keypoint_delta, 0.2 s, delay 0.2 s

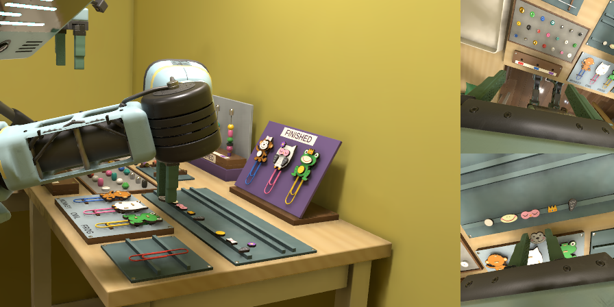R -108 310 1090, 1 100 0, 51 0 -86, 29. L -363 82 1339, 0 100 0, 57 0 -82, 110. Base. Camera 346, 1 20 98, 100 -5 0

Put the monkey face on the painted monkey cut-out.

R424502553501499497495499504 L500500500 B500500500
